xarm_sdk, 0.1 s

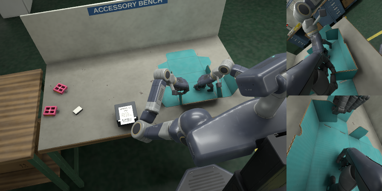R 506 -53 2, -6 -12 -99, 47 87 -13, 24, tips 16 21 106, 16 76 107, 6 44 74, -10 40 66, -21 39 59. L 470 113 73, 3 0 -100, -11 99 -1, 0, tips 14 -38 105, 19 -52 109, 6 -44 64, -9 -41 57, -21 -40 52. Base. Camera -312 444 1172, 60 -8 -79, -22 -97 -6
right.set_servo_cartesian([506.1, -53.3, 2.1, -172.4, 0.4, 151.9])
right.set_gripper_position(209)
right.move_thumb(16.1, 21.3, 106.0)
right.move_index(16.1, 76.3, 107.1)
right.move_middle(6.0, 43.5, 74.3)
right.move_ring(-9.6, 40.1, 66.1)
right.move_little(-21.3, 39.1, 59.4)
left.set_servo_cartesian([470.2, 113.3, 73.3, -179.7, 1.7, -173.9])
left.set_gripper_position(0)
left.move_thumb(13.8, -38.4, 105.1)
left.move_index(19.4, -51.7, 108.9)
left.move_middle(6.4, -43.7, 63.5)
left.move_ring(-9.4, -40.7, 57.0)
left.move_little(-21.3, -40.2, 52.0)
base.move(0.0, 0.0, 0.0)

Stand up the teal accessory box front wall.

right.set_servo_cartesian([502.4, -55.9, -11.4, -170.0, 0.1, 152.3])
right.set_gripper_position(233)
right.move_thumb(16.1, 21.4, 106.0)
right.move_index(15.1, 82.0, 113.0)
right.move_ring(-9.6, 40.1, 66.2)
right.move_little(-21.5, 39.1, 59.7)
left.set_servo_cartesian([490.4, 114.5, 52.9, -179.9, 3.1, -173.9])
left.move_thumb(20.6, -58.6, 92.1)
left.move_index(24.3, -30.7, 90.0)
left.move_middle(6.4, -44.2, 62.9)
left.move_ring(-9.9, -41.2, 56.5)
left.move_little(-21.0, -40.4, 52.1)
base.move(0.0, -0.2, 0.0)
